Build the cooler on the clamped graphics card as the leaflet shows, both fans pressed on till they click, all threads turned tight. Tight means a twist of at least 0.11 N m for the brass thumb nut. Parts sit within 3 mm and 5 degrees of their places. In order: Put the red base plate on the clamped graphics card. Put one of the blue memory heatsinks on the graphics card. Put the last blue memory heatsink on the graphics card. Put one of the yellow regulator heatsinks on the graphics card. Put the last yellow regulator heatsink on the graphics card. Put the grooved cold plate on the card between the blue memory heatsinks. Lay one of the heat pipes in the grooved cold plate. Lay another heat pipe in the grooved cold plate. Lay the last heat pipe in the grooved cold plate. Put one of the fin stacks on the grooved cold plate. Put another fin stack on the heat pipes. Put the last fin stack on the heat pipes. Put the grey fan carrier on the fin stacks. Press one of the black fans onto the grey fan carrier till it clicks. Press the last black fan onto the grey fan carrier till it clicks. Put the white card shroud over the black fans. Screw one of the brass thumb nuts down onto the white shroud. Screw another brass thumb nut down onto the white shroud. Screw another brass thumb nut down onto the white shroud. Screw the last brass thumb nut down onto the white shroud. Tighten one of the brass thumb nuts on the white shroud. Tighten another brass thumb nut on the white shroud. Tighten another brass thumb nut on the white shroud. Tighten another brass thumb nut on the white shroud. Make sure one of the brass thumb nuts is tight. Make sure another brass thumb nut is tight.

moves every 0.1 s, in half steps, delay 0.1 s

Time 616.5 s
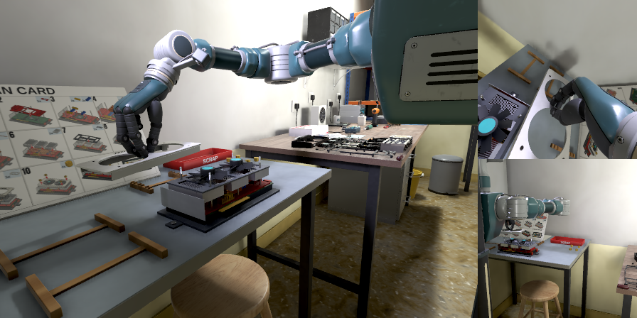C512 R460519375500600500438500422000t515538624i524552625m507554625r490543556l478542551e538473448

R605466523
R605470523
R603482521
R587512517
R564536513
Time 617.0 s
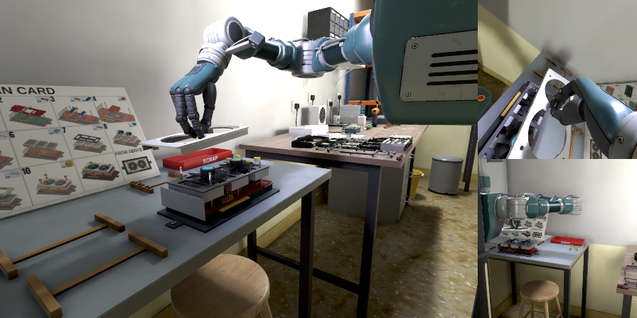C512 R486513381500600500438500422000t515538624i524552625m507554625r490543556l478542551e560471457

R535544507
R514534501
R503518497
hold
R502500499
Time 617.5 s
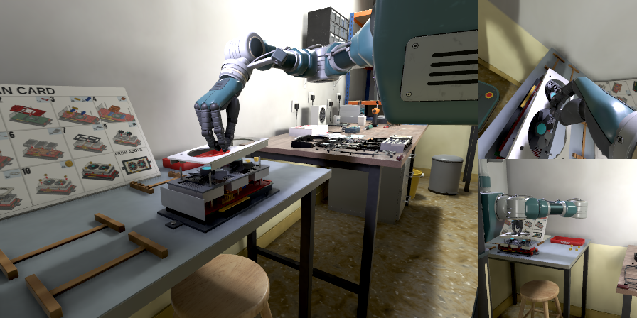C512 R492521383501600500438500421000t515538624i524552625m507554625r490543556l478542551e565474458

hold
hold
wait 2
R497500497t503516494i497490496
hold
hold
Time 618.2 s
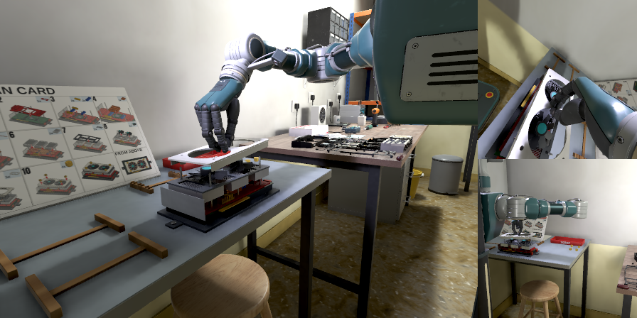C512 R492521383501600500438500421000t515538624i524552625m507554625r490543556l478542551e565474458

R500498497
hold
hold
R502502496497504503500
R500506494492512507500e525500505
R502510496490514506500
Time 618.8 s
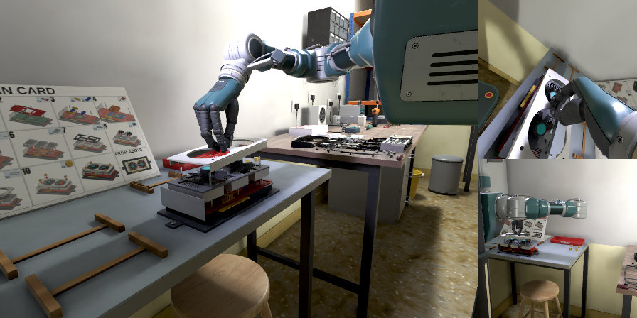C512 R492521383500600499437499423000t515538624i524552625m507554625r490543556l478542551e567474458

R502510496495510504500
R500512497498504501500
R500510497
R502510499
R502510499
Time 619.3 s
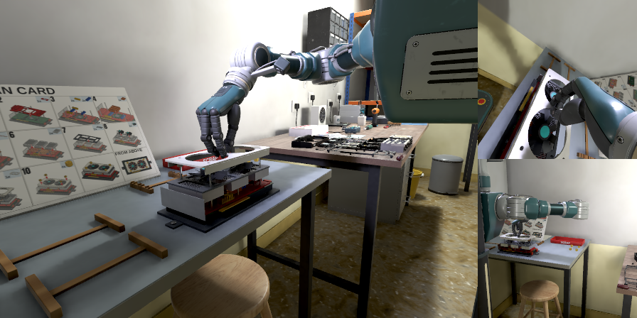C512 R492524382497600495432494427000t515538624i524552625m507554625r490543556l478542551e569475458

R500510497
R500510497
R500510497
R500512497
R500512497
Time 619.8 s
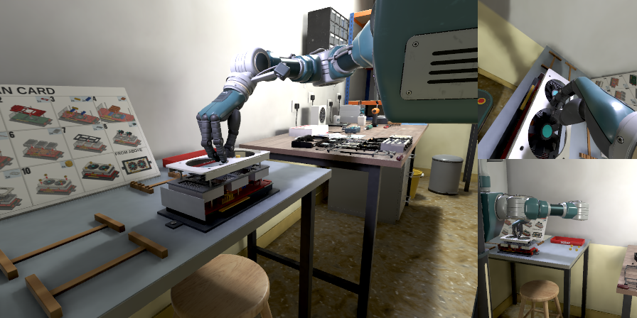C512 R492526382497600495432494427000t515538624i524552625m507554625r490543556l478542551e569477458

R502510496
R503510497
R503510497t504516495
R502510499
R500500497
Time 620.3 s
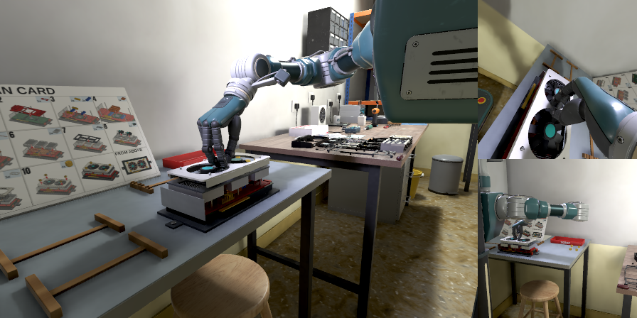C512 R492529382497600495432494427000t516538624i524552625m507554625r490543556l478542551e569478458

hold
hold
hold
hold
hold
Rt503514495i497491496m499494497
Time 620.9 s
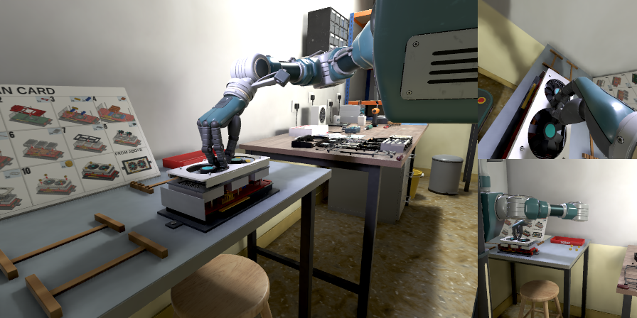C512 R492529382497600495432494427000t516538624i524552625m507554625r490543556l478542551e569478458

Rt501507498i499496499m499497499
Rt500499500i501500500m500501500
Ri500501500
Rt500498500i500501499m500501499
Rt500497500i499502500m500502500
Rt500495500i500504500m500504500
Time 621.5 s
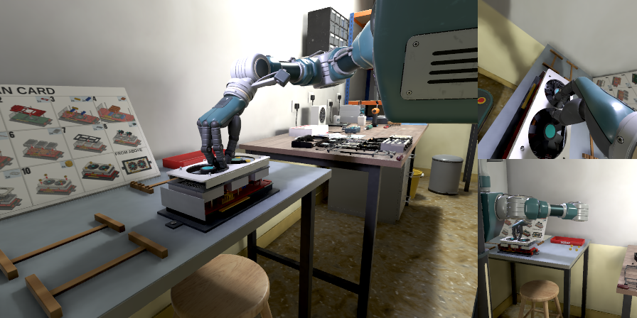C512 R492529382497600495432494427004t516536624i524554625m507556625r490543556l478542551e569478458

Rt500492500i500508500m500506500r500498504l501498504
Ri500506500r500499503l500499503
Rt500493501r500498507l501498505
Rr500500504l500500503
R502488499t499495501r500500504l500500503
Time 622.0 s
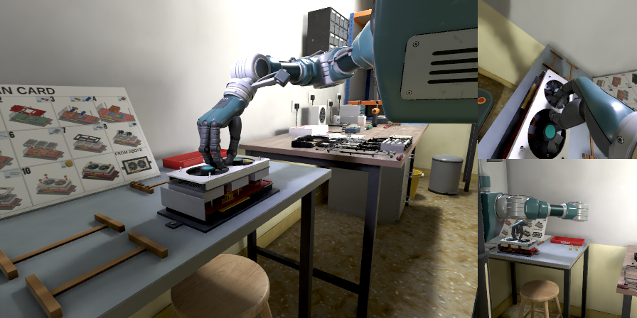C512 R492529382497600495432494427016t516531624i524561626m507562625r490541562l478540556e569478458

R502474499r500500502l500500502
R502454509500502500500t499500500r500500502
R504440523502506499500t500504500l501500501
R509448553502512499500t500505500r500499501l501500501
R516476582502514499500r500499501
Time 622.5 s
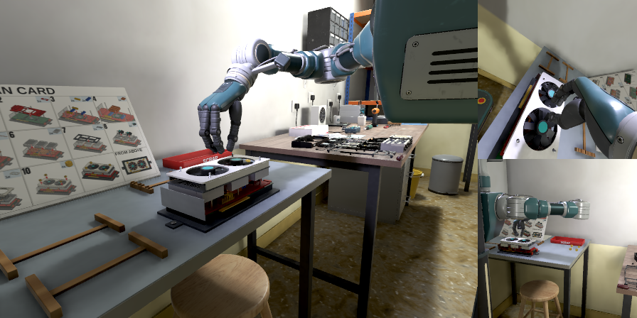C512 R493519387497600496429495429016t515530625i524561626m507562625r490541565l479540558e574473459

R520506602502514499500r500499501l500499501
R520522605502514499500
R520528602502514499500
R519530600502514499500
R519530603503514497500
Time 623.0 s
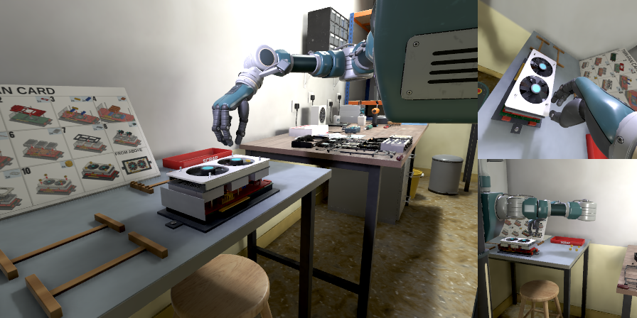C512 R497523414497600496421496439015t515532625i524561626m507562625r490540566l478539559e593473457

R519530603503516497500
R519528603504516499500
R520528602503514500500
R520528602502514499500
R519530603502514499500
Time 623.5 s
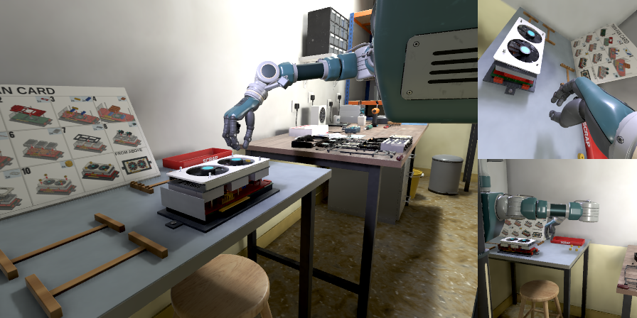C512 R502530440498600498414497449015t515532625i524561626m507562625r490540566l478539559e603473455

R519530603503516497500
R520530602504516499500
R519530592502514499500e501498502
R516530579502512499500e494498502
R509526556503508500500
